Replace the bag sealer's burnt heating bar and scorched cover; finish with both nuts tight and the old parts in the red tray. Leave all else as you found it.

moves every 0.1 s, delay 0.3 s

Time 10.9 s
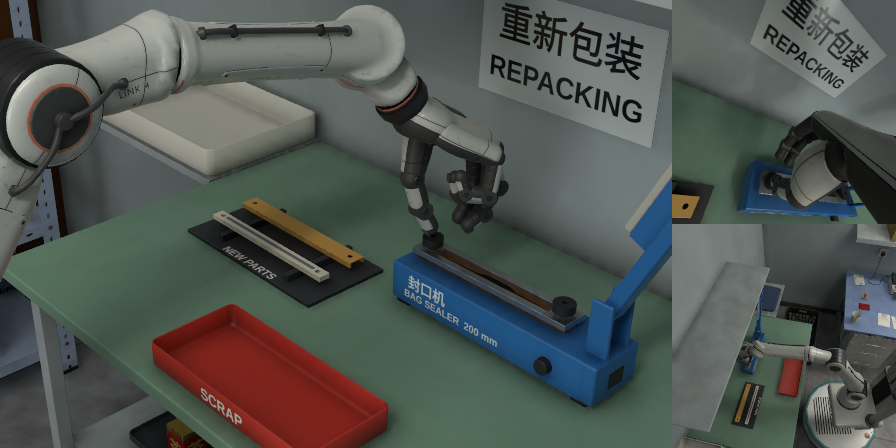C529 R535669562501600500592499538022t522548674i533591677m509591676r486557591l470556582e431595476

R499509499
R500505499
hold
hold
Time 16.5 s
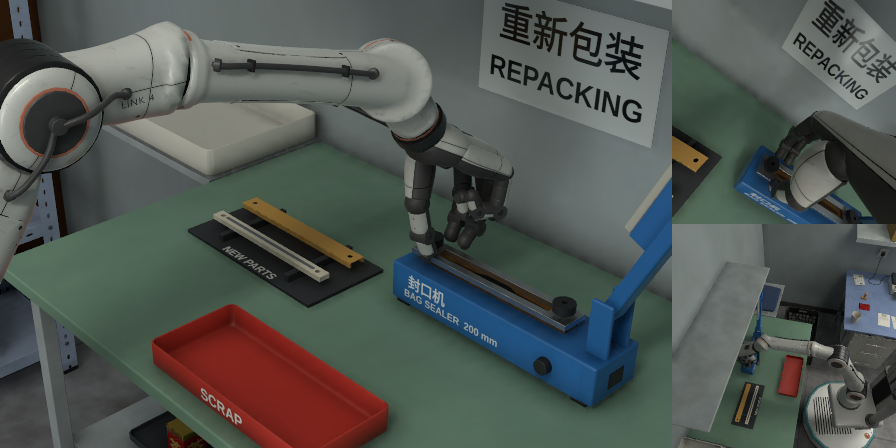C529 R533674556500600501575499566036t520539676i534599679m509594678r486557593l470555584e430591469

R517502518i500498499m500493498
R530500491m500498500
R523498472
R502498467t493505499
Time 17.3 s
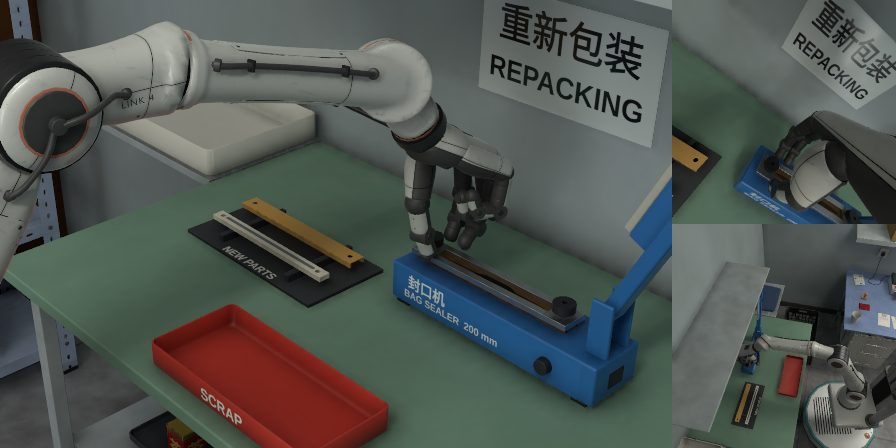C529 R535674556500600500575500566035t521538677i534594678m509594678r486557593l470555584e432593470

R517502517i500498499m500494498
R529499491
R522498472m500499500
R502499467t493505499
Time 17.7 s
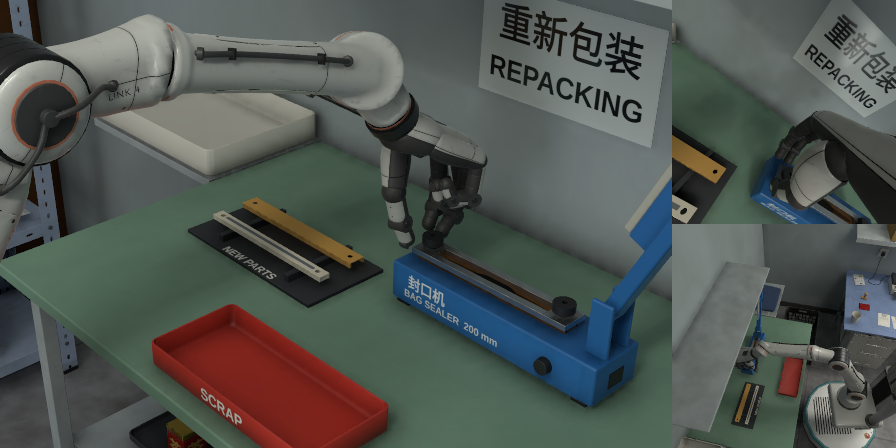C529 R530674566500600500575500566034t521539677i533594678m509595678r486557593l470555584e430593472

R481499481t495508498
R468498509t499502500
R473500527t501500500
R496501530i499492499
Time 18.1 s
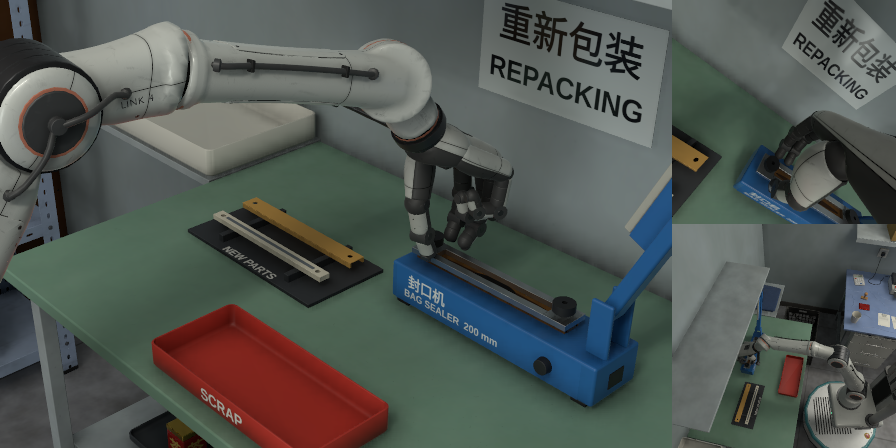C529 R535674556500600500575500566035t521538677i534594678m509594678r486557593l470555584e432593470

R517501517i500498500
R530499492i500500501
R522498473i500501500
R502499467t493506499
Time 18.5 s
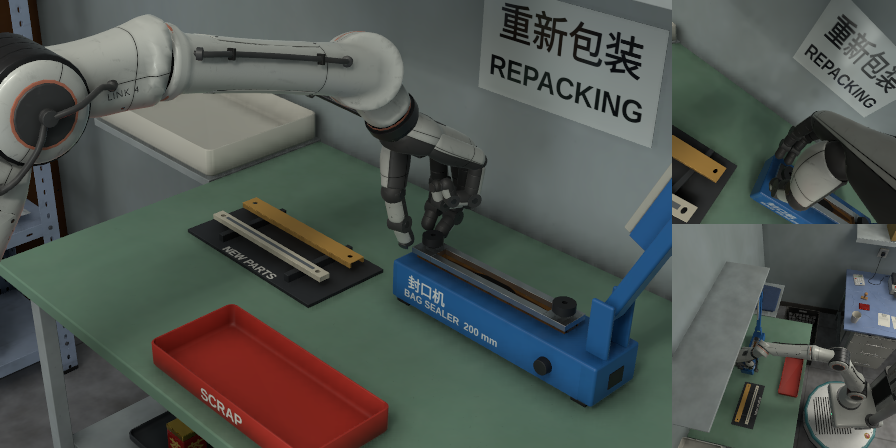C529 R530674566500600500575500566034t521539676i534593678m509595678r486557593l470555584e429592472

R480500481t495508499
R468498508t499502500
R474500527
R496501531t501499500i499491498
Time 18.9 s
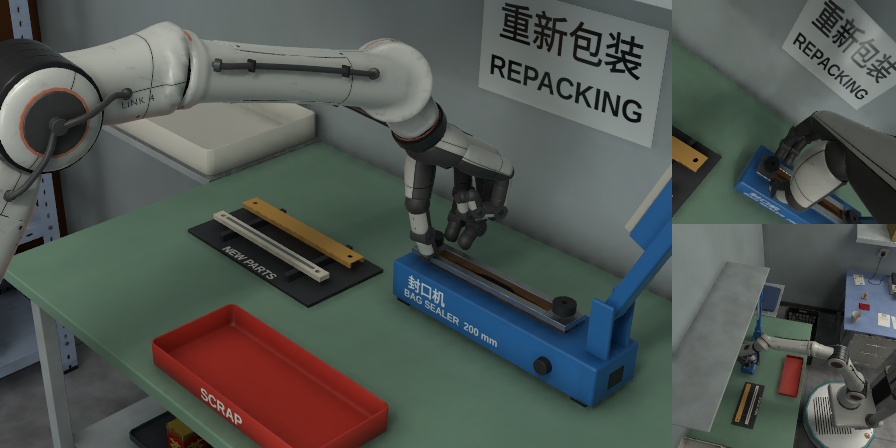C529 R535674556500600500575500566035t521538676i534594678m509595678r486557593l470555584e432593470

R517501518i500498500
R529499491
R522498472
R502499467t493506499
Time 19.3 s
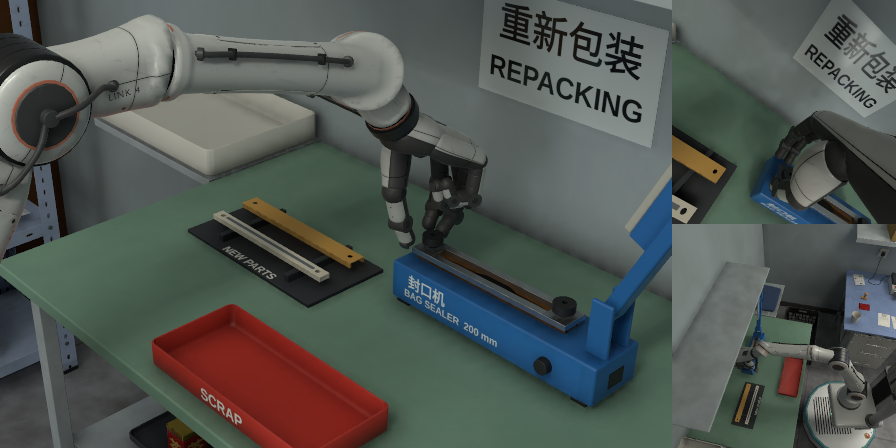C529 R532674566500600500575500566034t521539676i533593678m509594678r486557593l470555584e432594474

R480499482t495508499
R468498509t499502500
R474500527t501500500
R496501530i499492498
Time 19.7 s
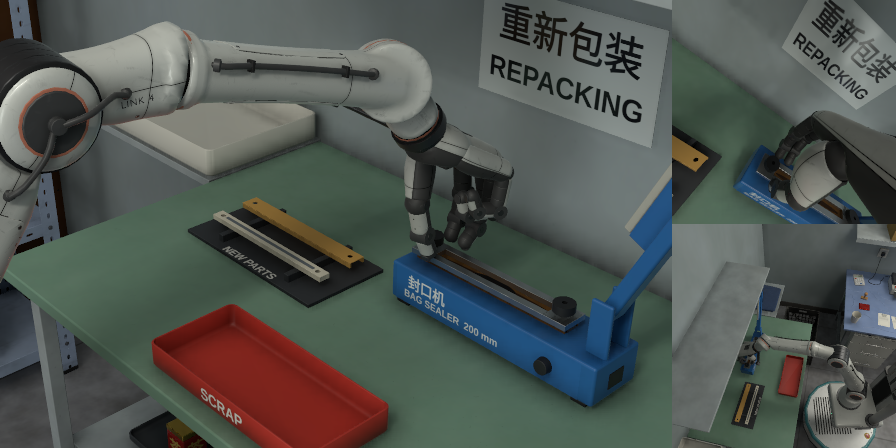C529 R535674556500600500575500566035t521538677i534594678m509595678r486557593l470555584e432593470

R517501518t501499500
R530499492i500501500
R524498474i500501501
R509499473t493506499
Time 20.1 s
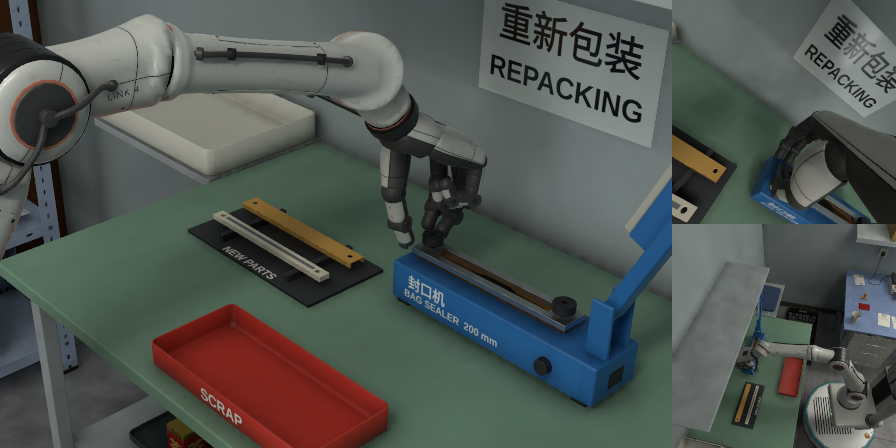C529 R530674566500600500575500566033t521539676i533593678m509595678r486557593l470555584e429592472

R493500487t495509499
R483499502t499502500
R484499510
Rt501499500
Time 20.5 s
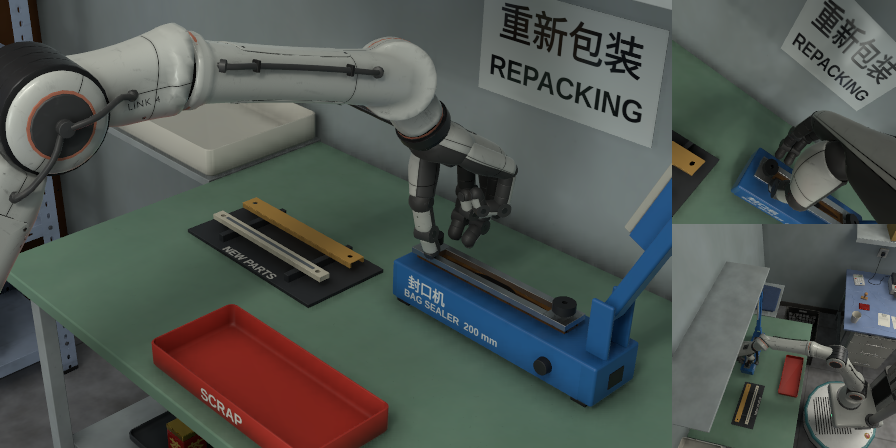C529 R537674558500600500575500566035t521538677i533594678m509594678r486557593l470555584e434594471

R498500501
hold
hold
hold
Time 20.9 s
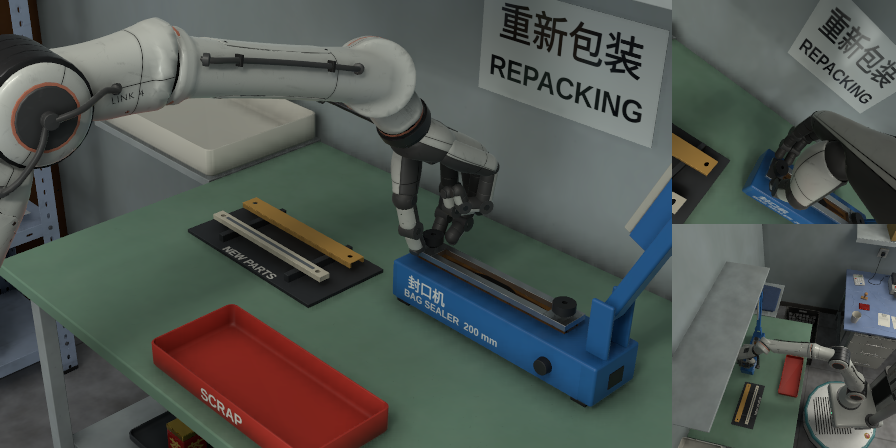C529 R532674561500600500575500566034t521539677i533594678m509594678r486557593l470555584e430592471

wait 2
R501499487
R500498480
R488498497m500499499
R477499520i499494498m500494498
R490499529i499492498m500492497
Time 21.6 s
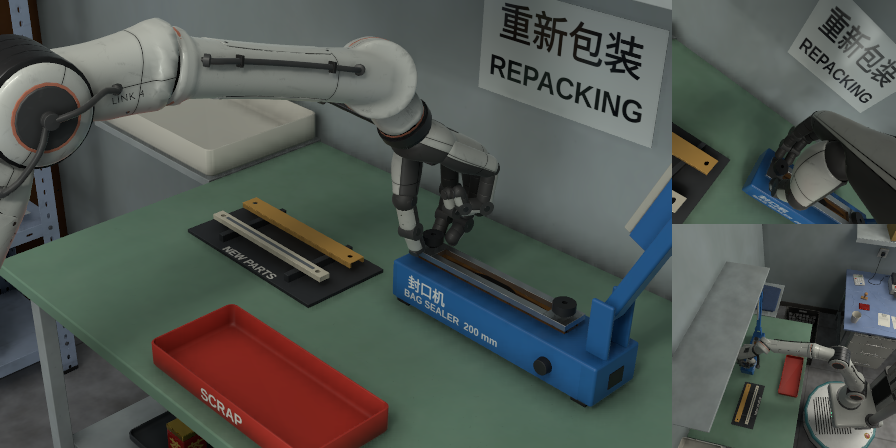C529 R532674559500600500575500566035t521539677i534595679m509596679r486557593l470555584e430592470

R514499522i500498499m500491497
R529500498m500497499
R527499476i500501501m500501501
R509499467t494504499m500502501
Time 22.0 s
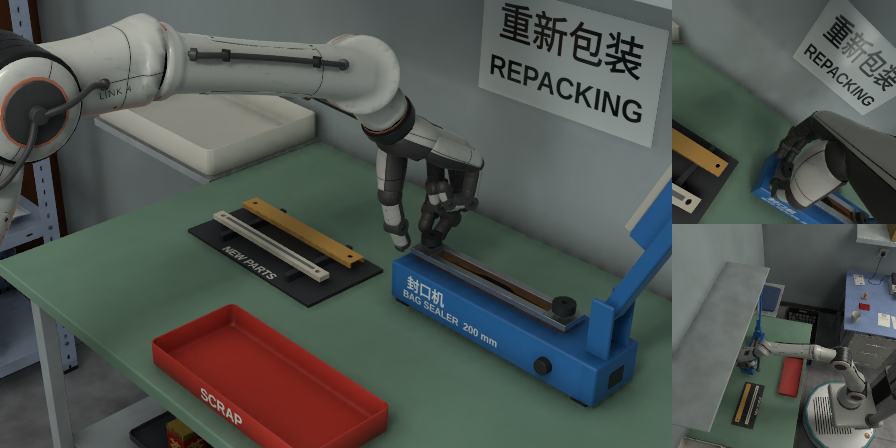C529 R528673564501600500575499566034t521539677i533593678m509595678r486557593l470555584e429592472

R488500474t491511498i500501500m500502501
R470498500t498504499
R469498523t500501500
R489500531i500493499
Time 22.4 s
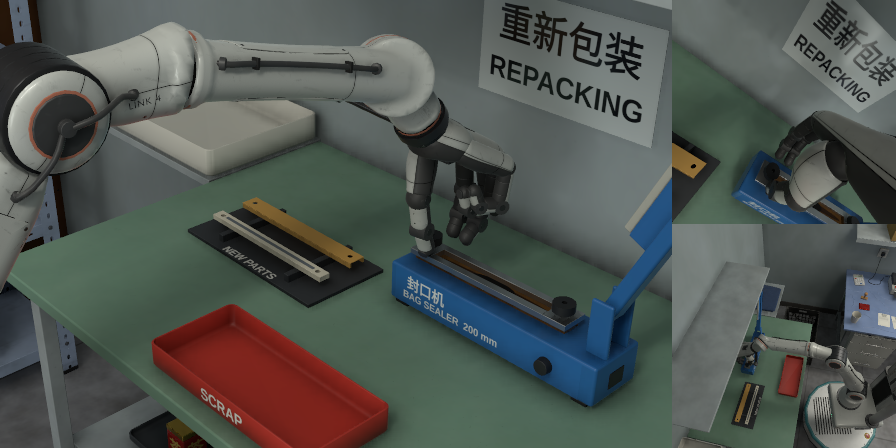C529 R537674558500600500575500566036t523536677i533594678m509593678r486557593l470555584e433594471

R513501524t501499500
R529500498i500499500m500498499
R527499475i500501500
R509498466
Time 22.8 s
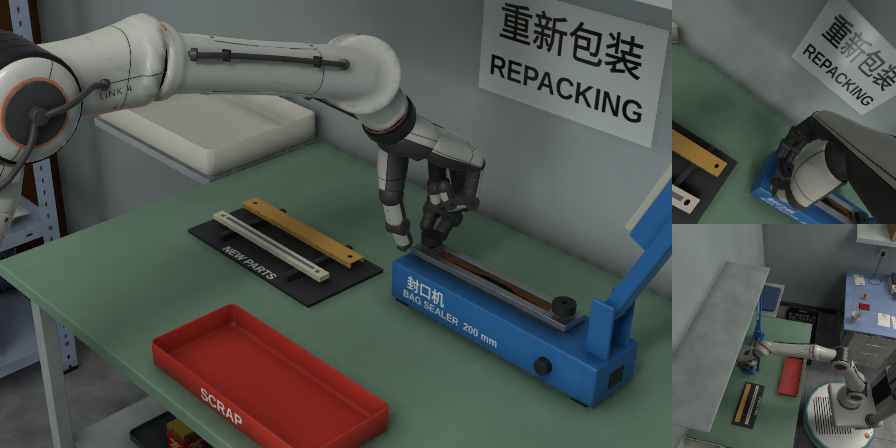C529 R528673564501600500575499566035t521539676i534595678m509596679r486557593l470555584e429592472

R488499474t492511499
R470499500t498504500
R470499523t500501500
R489500531t501499500i500493499
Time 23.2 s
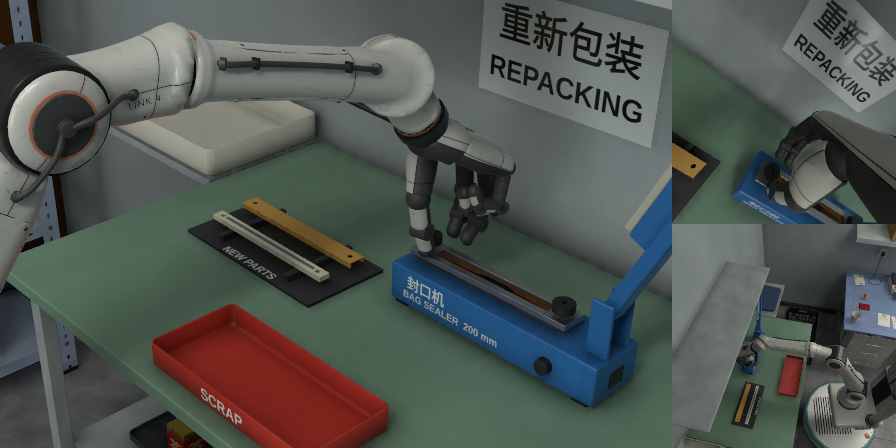C529 R537674558500600500575500566037t522536677i534594678m509594678r486557593l470555584e433594471

R513500523
R528500499i500499500
R527499476
R510499467
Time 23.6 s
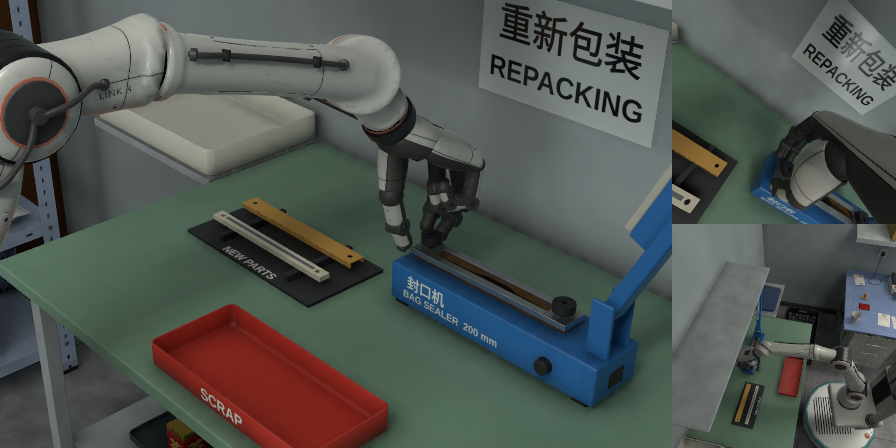C529 R529673565501600500575500566034t521539677i534594678m509595678r486557593l470555584e431594474

R488500474t492511498
R470498500t498504499
R470498523t500501500
R489501531t501499500
